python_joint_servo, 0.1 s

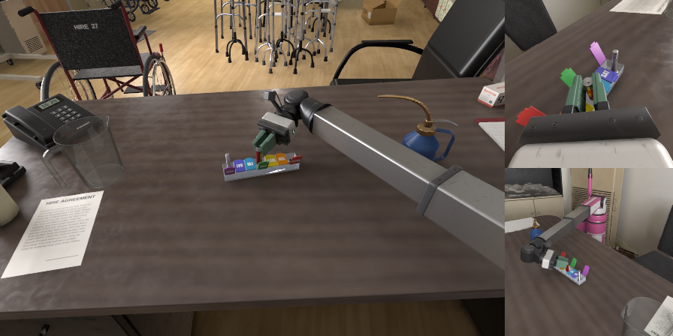R joints 70 91 295 311 75 -107 86, 476 -968 74, 77 59 -25, 61 -79 0, 15. Camera 620 -332 559, -13 -75 -65, -97 22 -5
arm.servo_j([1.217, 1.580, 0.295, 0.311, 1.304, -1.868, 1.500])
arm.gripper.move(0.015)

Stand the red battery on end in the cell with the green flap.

arm.servo_j([1.217, 1.575, 0.295, 0.311, 1.303, -1.866, 1.495])
arm.gripper.move(0.000)
